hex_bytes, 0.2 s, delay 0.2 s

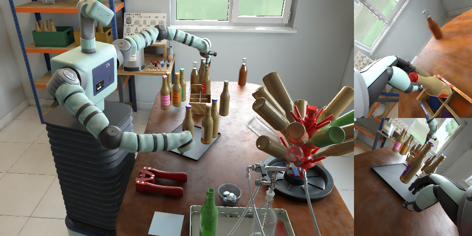R 31 802 1126, -11 95 29, 35 -24 90, 30, tips 12 18 104, 20 61 105, 5 61 106. L 204 676 1900, 0 100 -1, -27 0 -96, 22, tips 12 -20 105, 20 -54 105, 6 -56 106. Base. Camera 899, 0 49 87, 100 0 0

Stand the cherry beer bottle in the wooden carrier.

8008008008008008009FA8008008008008008008008008008058007F7800800812A0680183A8038027D18017FF7D2801800800800
